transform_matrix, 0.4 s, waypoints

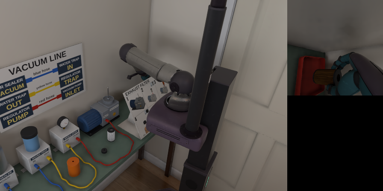R 494 -496 109, -36 -35 -86, 69 -72 0, 37, tips 15 21 124, 24 73 125, 7 73 125, -10 42 56, -22 42 51. Base. Camera -244 902 1015, 40 -74 -54, -86 -51 6
matrix: 0.625 0.692 -0.362 0.494 0.596 -0.722 -0.351 -0.496 -0.504 0.004 -0.864 0.109; gripper: 0.037; thumb: 0.015 0.021 0.124; index: 0.024 0.073 0.125; middle: 0.007 0.073 0.125; ring: -0.010 0.042 0.056; little: -0.022 0.042 0.051
base: 0.000 0.000 0.000

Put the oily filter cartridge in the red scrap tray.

matrix: 0.636 0.690 -0.346 0.493 0.602 -0.724 -0.337 -0.497 -0.483 0.006 -0.876 0.070; gripper: 0.022; thumb: 0.017 0.041 0.120; index: 0.023 0.063 0.123; middle: 0.006 0.063 0.122; little: -0.021 0.042 0.051
